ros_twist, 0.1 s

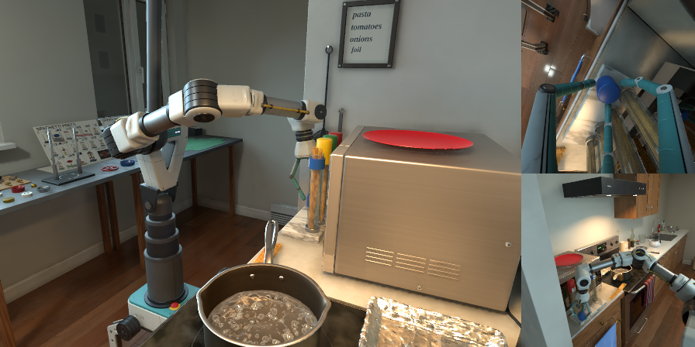R 648 67 975, 21 -1 -98, 98 -2 21, 55, tips 0 -34 200, 29 17 200, -29 17 199. Base. Camera 949 -994 1384, -41 86 -29, 90 44 2

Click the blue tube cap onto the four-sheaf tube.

twist: {linear: {x: 0.000, y: 0.000, z: 0.000}, angular: {x: 0.00, y: 0.00, z: 0.00}}
gripper: {position: 0.044}
thumb: {thumb_x: 0.000, thumb_y: 0.000, thumb_z: 0.000}
index: {index_x: 0.000, index_y: 0.000, index_z: 0.000}
middle: {middle_x: 0.000, middle_y: 0.000, middle_z: 0.000}
cmd_vel: {linear: {x: 0.000, y: 0.000}, angular: {z: 0.00}}
